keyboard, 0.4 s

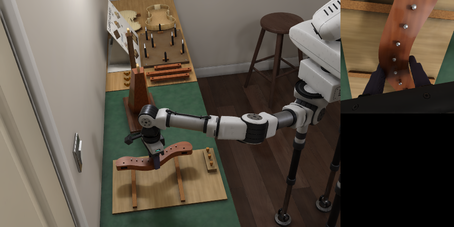R -132 1067 1065, 0 100 -1, -42 1 91, 42. Camera 1166, -4 62 79, 100 7 0

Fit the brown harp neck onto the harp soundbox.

> d9 r32 w32 i5 q6 j6 x10
